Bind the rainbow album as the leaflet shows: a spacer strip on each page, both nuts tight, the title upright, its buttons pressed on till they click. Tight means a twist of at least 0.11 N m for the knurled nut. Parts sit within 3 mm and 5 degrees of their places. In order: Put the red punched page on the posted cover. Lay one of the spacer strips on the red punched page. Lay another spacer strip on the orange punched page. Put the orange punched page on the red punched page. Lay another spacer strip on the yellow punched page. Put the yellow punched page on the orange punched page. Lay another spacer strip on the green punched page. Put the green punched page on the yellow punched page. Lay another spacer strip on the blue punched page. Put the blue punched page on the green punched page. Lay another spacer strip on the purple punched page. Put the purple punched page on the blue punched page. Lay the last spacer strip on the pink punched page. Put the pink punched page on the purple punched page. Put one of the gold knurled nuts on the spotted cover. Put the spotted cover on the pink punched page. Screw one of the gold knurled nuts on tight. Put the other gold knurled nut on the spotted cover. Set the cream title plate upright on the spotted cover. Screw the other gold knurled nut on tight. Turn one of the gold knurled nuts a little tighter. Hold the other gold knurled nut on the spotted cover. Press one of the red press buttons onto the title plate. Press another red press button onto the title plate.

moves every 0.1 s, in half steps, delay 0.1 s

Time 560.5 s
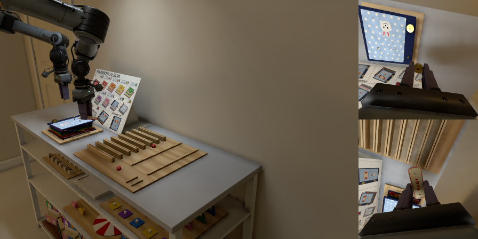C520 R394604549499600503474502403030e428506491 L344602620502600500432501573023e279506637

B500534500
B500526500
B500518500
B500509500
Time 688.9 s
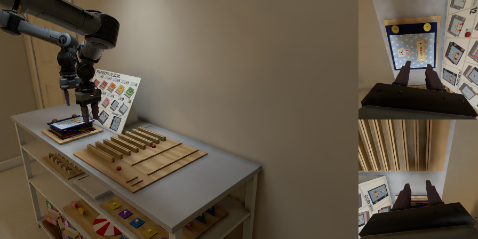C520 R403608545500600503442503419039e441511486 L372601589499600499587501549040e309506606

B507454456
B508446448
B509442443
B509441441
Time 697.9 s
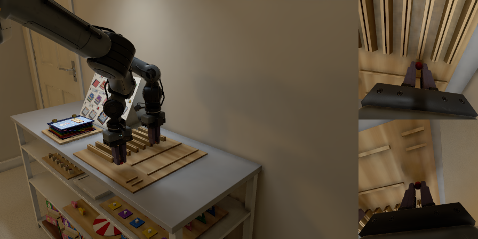C520 R445627488501600503424503435017e462521425 L471628538500600499572501569017e408519547

R552466469498520502500 L469458487498516500500
R552464469500522500500 L456456482498522502500e470476551
R551466467500522500500 L450456480500526502500
R553468467500520500500 L446458479500528500500
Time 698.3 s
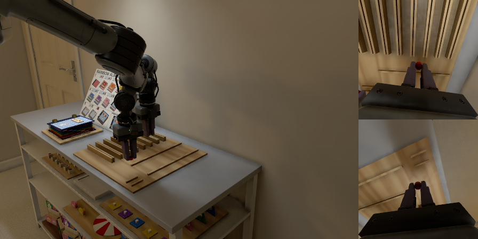C520 R456619481501600503415502448017e469517415 L464618535500600499581501559017e401514558

R546472472500518500500 L444458479500528500500
R536478477500516500500 L446458479500528502500
R527484484500510500500 L454464480498526502500
R517492490498506500500 L464470483498522502500
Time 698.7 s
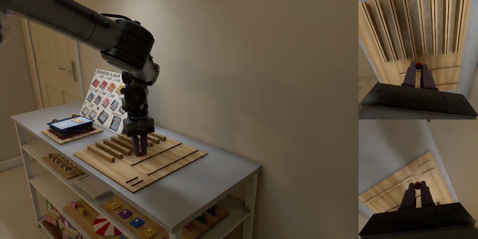C520 R464614476501600503409502458017e472515410 L453610531500600499591501542017e395511564

R506496496 L475478488500514502500
L483486491500508500500
hold
hold
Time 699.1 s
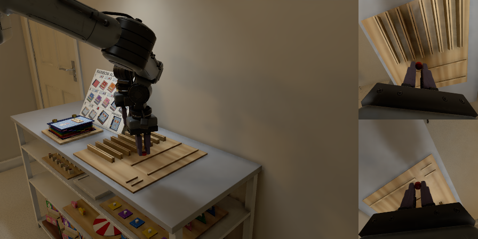C520 R467612474501600502408502461017e473514409 L447604528499600499595501531017e391509568

hold
hold
B500501501
B498508507
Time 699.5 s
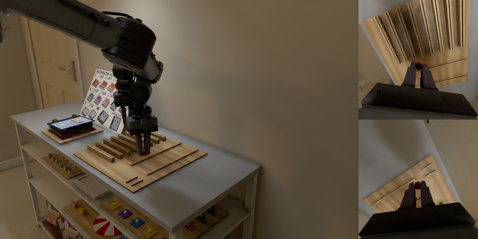C520 R467612474501600502408502461017e473514409 L447605528499600499595501531017e391509568

B495519519
B492532532
B490543543
B487551550
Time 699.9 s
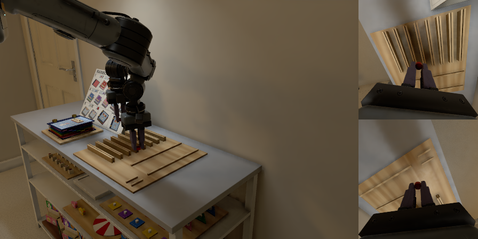C520 R455612494501600502412502452017e467514429 L431605545499600499592501540017e372509580

B485556556
B485558558
B485557557
R502500500 B487552552
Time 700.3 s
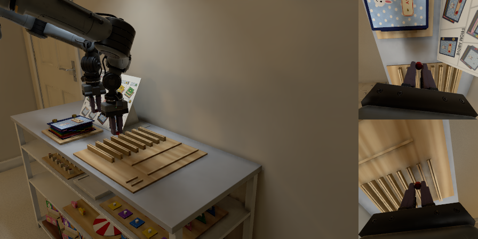C520 R430612525501600502420502439017e455514458 L398604572499600498585501553017e340509595

B489544544
R504500496502500500500 B491534534
B494522522
B498509510
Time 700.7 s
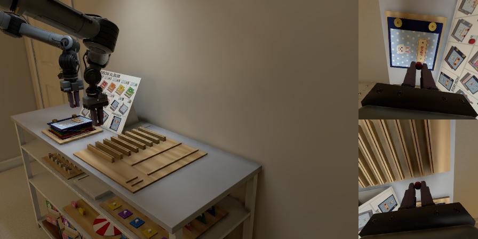C520 R407613547500600503429502430017e439514486 L369604590500600498577501564017e305509606

B501507501
B502517499
B502532499
B502544500
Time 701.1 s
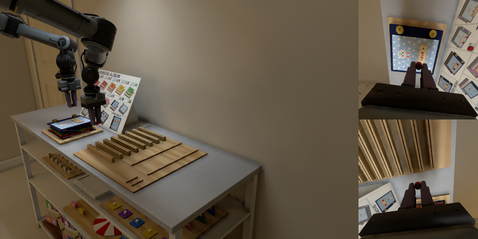C520 R402612553500600503429503429017e432514494 L364605595500600498577501564017e297509612

B502553500
B503558500
B503560500
B503557500
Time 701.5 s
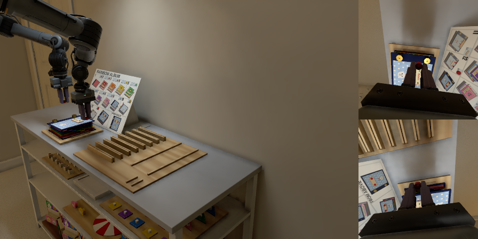C520 R384612572500600503429503429017e415514513 L346605614499600498577501564017e280509631

B503551500
B502542500
B501531500
B501517500
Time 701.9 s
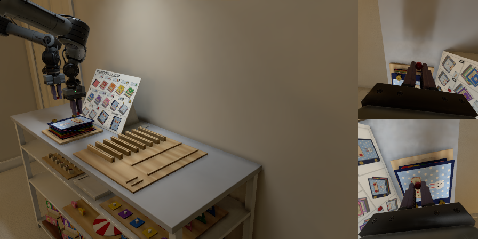C520 R370612587500600503429502429017e402514527 L332604629499600498577501564017e266509645

hold
hold
hold
hold
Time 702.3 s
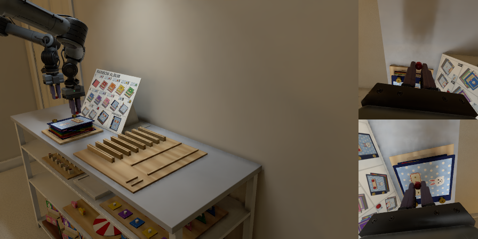C520 R371613587500600503429502429017e401514528 L332605629500600498577501564017e266509646

hold
hold
hold
R502504500
R504508502
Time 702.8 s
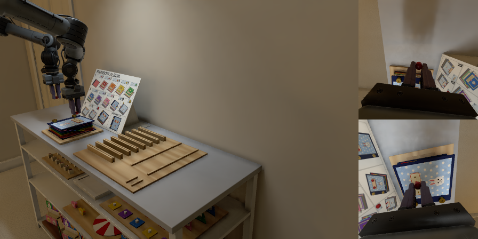C520 R370612587500600503429502429017e401514528 L332605629500600498577501564017e266509646

R504510502498500498500
R504512500498502498500
R504514500498502498500
R506516499
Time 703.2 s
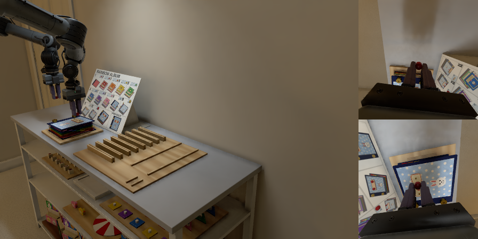C520 R371615588501600502429502430017e399515529 L332605630500600498577501564017e266509646

R506516499498500498500
R506514499
R504510502500502498500
R504508500500502498500
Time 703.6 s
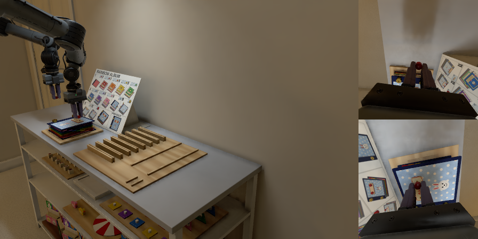C520 R372618588502600501429502430017e398516530 L332605630500600498577501564017e266509646

R502506500
hold
hold
R500500500
hold
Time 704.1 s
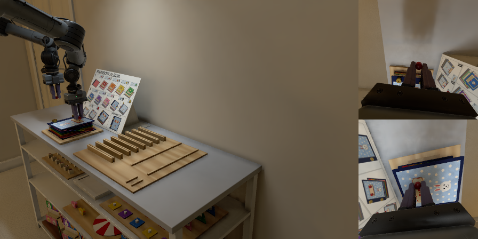C520 R373619588503600501428503430017e398517530 L332605630500600498577501564017e266509646

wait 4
R502500500
hold
hold
hold
R500502498
R500504498
R500504498
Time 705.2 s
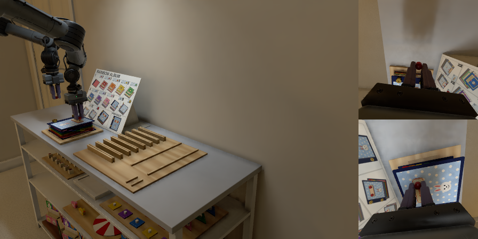C520 R373620587503600501428503431017e398517530 L332605629500600498577501564017e266509646

R500504500
hold
R500504500
hold
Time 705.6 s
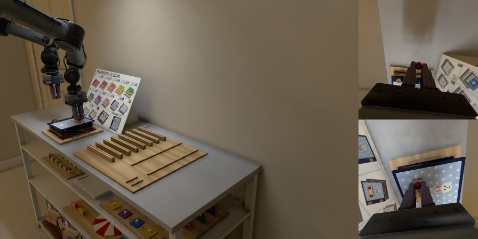C520 R373621587503600501428503431017e397517530 L332605630500600498577501564017e266509646

R500504498
hold
R500504500
hold
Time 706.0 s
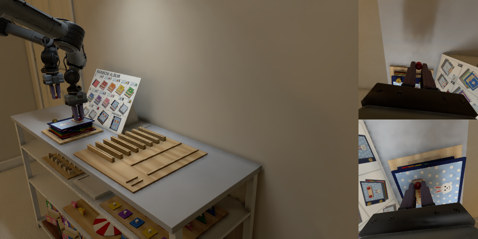C520 R373621587503600501428503430017e397518530 L332605630500600498577501564017e266509646

R500504498
hold
hold
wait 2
R502502498498500500492
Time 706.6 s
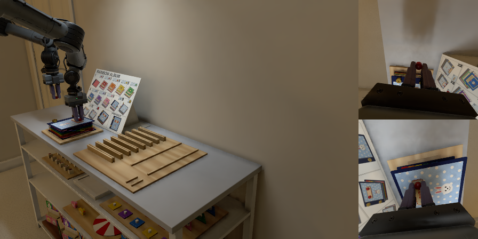C520 R373622587503600501428503430017e397518530 L332605630500600498577501564017e266509646

hold
R502502498
R502502498
R502504498
hold
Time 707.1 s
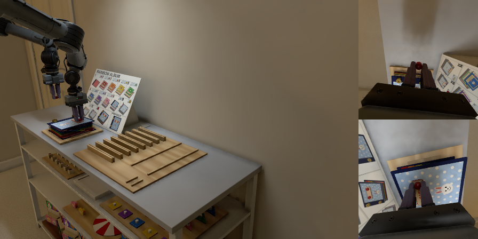C520 R373622587503600500428502430017e397518530 L332605630500600498577501564017e266509646

R504504498
R504506498
hold
R504508498
R504510498
R502500498
hold
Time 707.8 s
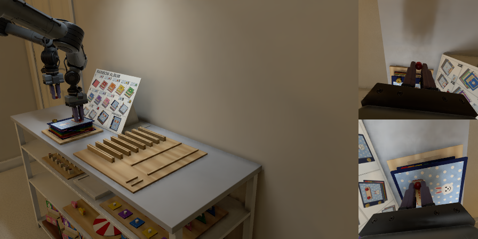C520 R373622587503600500428502430017e396518531 L332605630500600498577501564017e266509646

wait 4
R504500498
R504498498
hold
R504496498
hold
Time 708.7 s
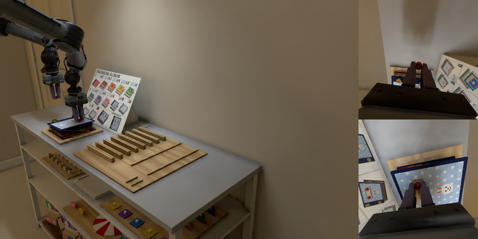C520 R373622587503600500428502430017e397518530 L332605630500600498577501564017e266509646

R502500500
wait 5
R500500500500500500519
hold
hold
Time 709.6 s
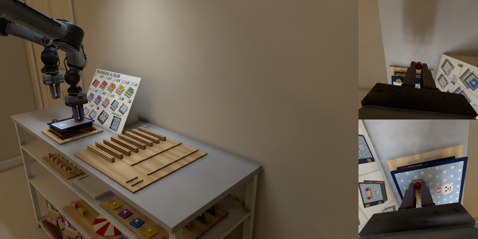C520 R373622587503600500428502430017e396518530 L332605630500600498577501564017e266509646

hold
hold
hold
R500500500
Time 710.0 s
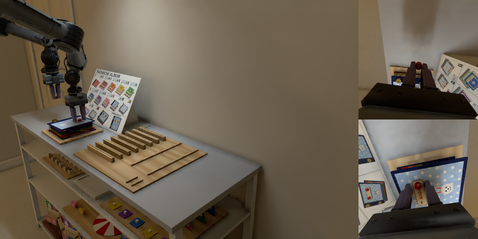C520 R373622587503600500428502430036e396518530 L332605629500600498577501564017e266509646

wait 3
R500492500
R502484498
R505478494500498500500
R509474485
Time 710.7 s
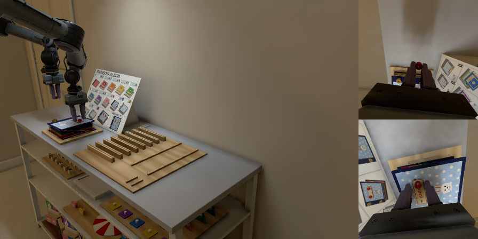C520 R373620587503600500428502430036e397517530 L332605630500600498577501564017e266509646

R514472471500496502500
R522472458500492502500 L502500498
R527472445502492500500 L511504489
R529474439502490502500 L522508480500498500500
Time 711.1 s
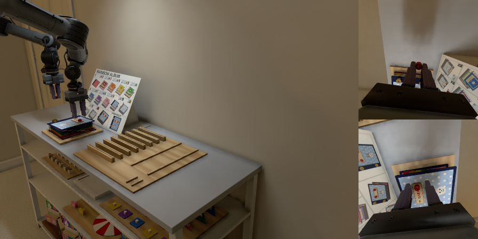C520 R378613579502600501432502427036e407513520 L333605629500600498577501564017e267509646

R531474435500490502500 L530512471
R533470435500490502500 L533512469498498498500
R533470437500490502500 L537514465
R531472441500490502500e531470437 L541516460498498498500
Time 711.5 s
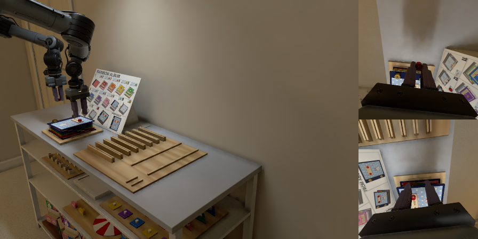C520 R385607565501600502437502422036e416509505 L339607623500600497576502565017e274513642

R528474449500492502500e526472448 L543516458500496498500
R523480460500492502500 L543516460500496498500
R516486473 L543516460498498498500
R509492483500498500500 L543514460498498498500
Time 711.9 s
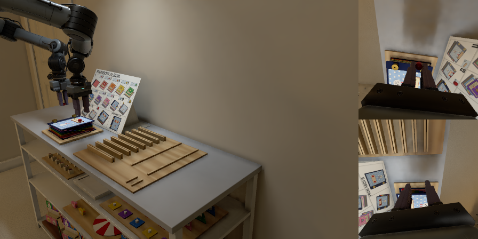C520 R390602555500600503442502418036e420504495 L349611614502600496574501567017e284517637

R503498492 L541514462498496498500
R500500498 L537516465
L534516471500498498500
L528516476
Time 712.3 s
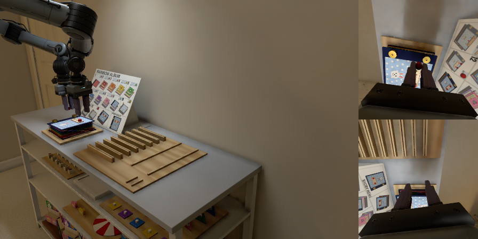C520 R391601553500600503443502418036e420504494 L357614606502600495573502568017e290519632

L520516480
L515516485
L511514489
L507512491
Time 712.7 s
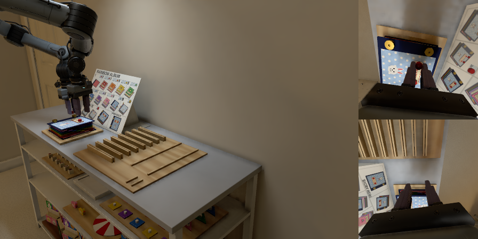C520 R391601553500600503443502418036e420504494 L362618602503600495573501569017e295521627

L505510494
L506508497
L506506497
hold
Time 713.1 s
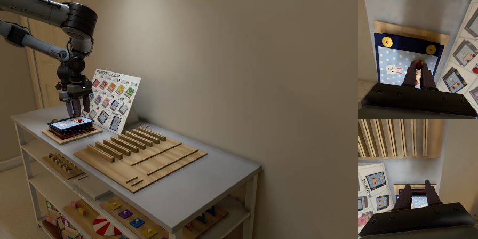C520 R391601553500600503443502418036e420504494 L364620600503600495573501569017e297522625

L500502498
hold
L500500500
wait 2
L502500498
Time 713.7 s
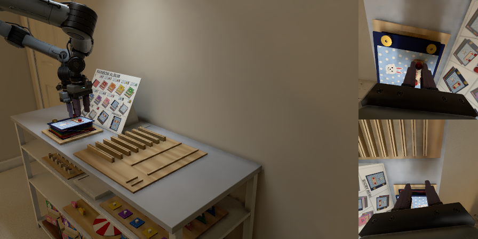C520 R391601553500600503443502418036e420504494 L364621600503600495573501569017e297522625

hold
L504502498
L504502498
L504502496
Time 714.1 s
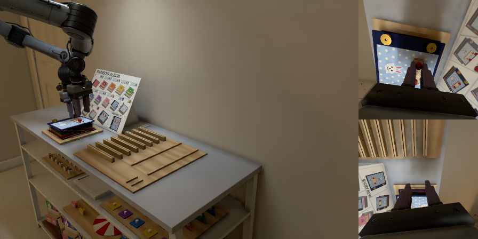C520 R391601553500600503443502418036e420504494 L365621599503600495573501569017e298522624

L502502496
L502502498
hold
hold
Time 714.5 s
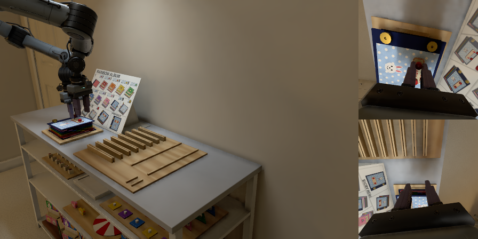C520 R391601553500600503443502418036e420504494 L365621599503600495573501569017e299522623

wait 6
L500502498
hold
L500504500
hold
L500504500
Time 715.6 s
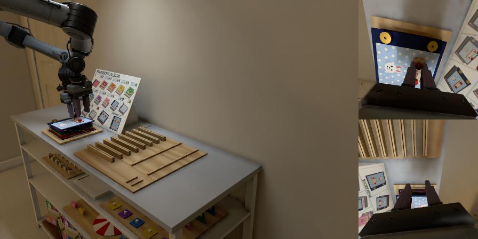C520 R391601553500600503443502418036e420504494 L365622599503600495573501569017e299523623

L502504498
L502504498
hold
L500502500
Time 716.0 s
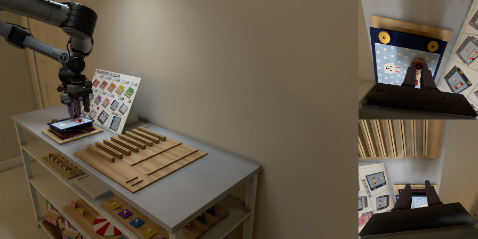C520 R391601553500600503443502418036e420504494 L365623599503600495573501569017e299523623

L500504500
L500504500
hold
hold
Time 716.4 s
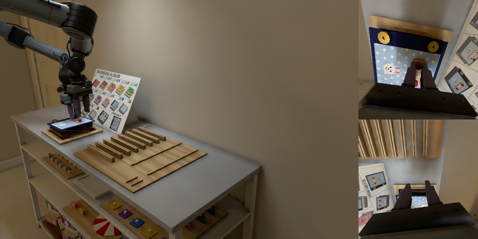C520 R391601553500600503443502418036e420504494 L365623599503600495573501569017e299523622

hold
L500500500500498500492
hold
L500502500
L500504500
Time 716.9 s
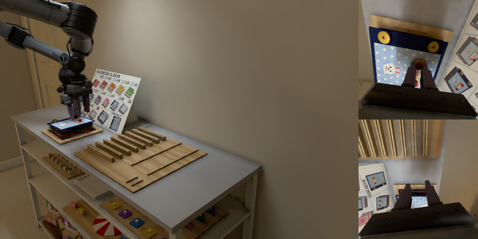C520 R391601553500600503443502418036e420504494 L365623599503600495572501569017e299523622

hold
L500502500
hold
L498504500
hold
L500504500
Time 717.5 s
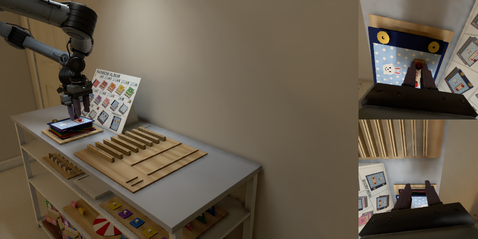C520 R391601553500600503443502418036e420504494 L365624599503600495572501569017e299524622

L500506500
hold
L500508498
L500510500
L500500500
hold
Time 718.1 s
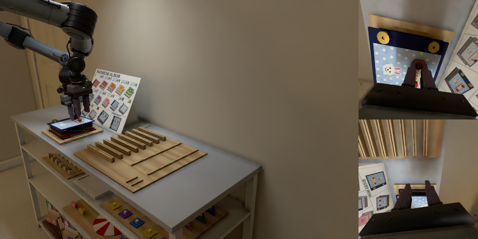C520 R391601553500600503443502418036e420504494 L365624599503600495572501569017e299524622

hold
hold
hold
hold
hold
hold
L500498500
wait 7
L500496500500500500519
hold
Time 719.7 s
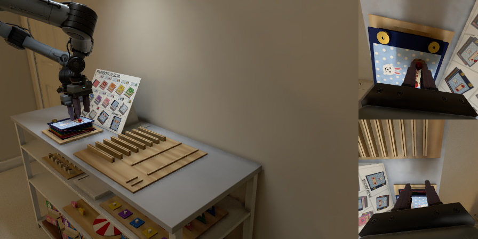C520 R391601553500600503443502418036e420504494 L365624599503600495572501569017e299524622

hold
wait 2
L500502500
hold
hold
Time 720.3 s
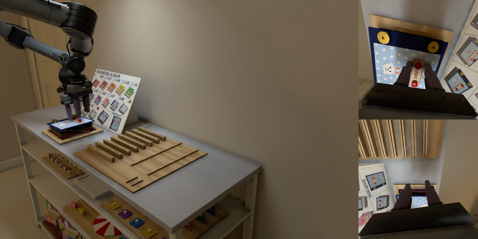C520 R391601553500600503443502418036e420504494 L365624599503600495572501569036e299523622

R500500498500500500507 L500498500500500500504
R495496492500498500500 L498492500
R491490485500496500516 L498484500500500500503
R488488481500494500500 L498478500
R488486477500492500526 L494474503500502500504
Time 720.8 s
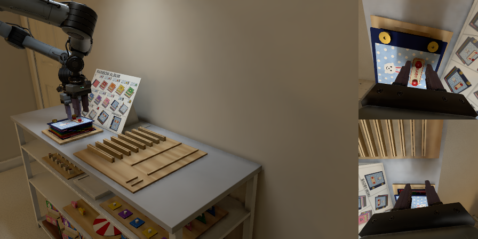C520 R390600551500600503445502417046e421503492 L365621599503600495572501569040e298522624

R486484473500492500500 L482470506500506500500
R483482471500492500512e507482485 L471468509500508500511
R481482469500490500500e507480485 L453468508500512502500
R483482469500490500509e505486484 L439468509500516502517e460474544
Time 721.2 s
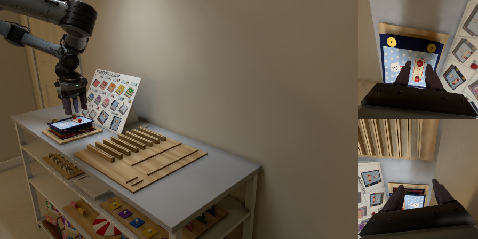C520 R387596545500600503450502413076e422500488 L360614600503600495575501566049e292520630

R483484471500492500500e505482488 L431468510502518502500e462458549
R484486475500492500506e508476495 L429466514502520502509e462454547
R488488479498494500500e506480496 L431466514500522502500e462452543
R489490485498496502500 L429466512500520502508e457454540
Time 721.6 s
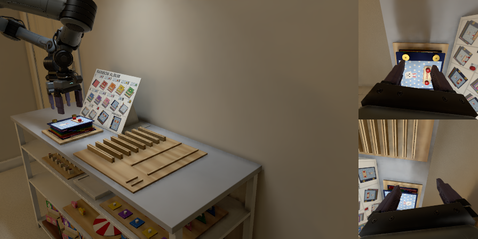C520 R384593539500600503456503410092e423496486 L347608602502600496583500556069e286513638

R493494491 L427466512502520502500e451464534
R495496492500498500500 L425466512502520502509e448464531
L425468510500520502500e446464529
L427468512500520502506e450462524
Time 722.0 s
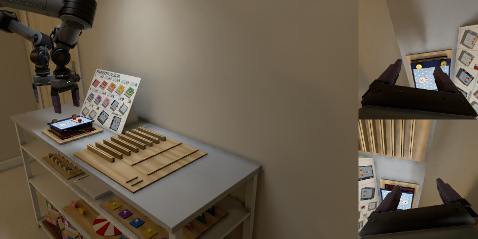C520 R382591536499600503458502409092e424495484 L328599605501600498592500540086e271502648

L435472512502518502500e452466520
L445476511502516502500e455474514
L460484505500512502500
L476490502
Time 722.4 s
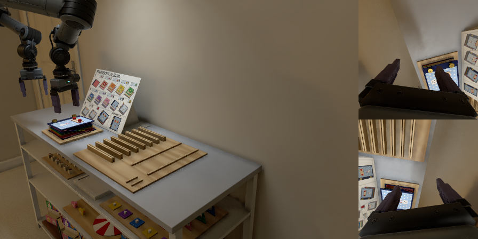C520 R382591537499600503458502409092e424495484 L314593607499600499596501527092e262496651

L490494501500502500500
hold
hold
hold
